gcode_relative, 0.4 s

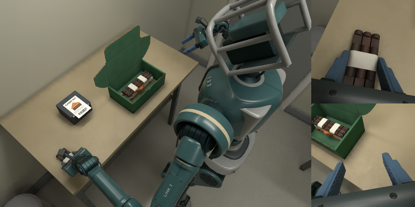R 390 -269 190, 57 47 -67, 64 -77 1, 68. L 470 489 18, 70 6 -72, 7 -100 -2, 50. Base. Camera -5 572 973, 31 -48 -82, -80 -60 5

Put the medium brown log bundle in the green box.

T2 G91 G1 X0.8 Y0.1 Z35.2 A0.0 B0.0 C0.0 S32.0
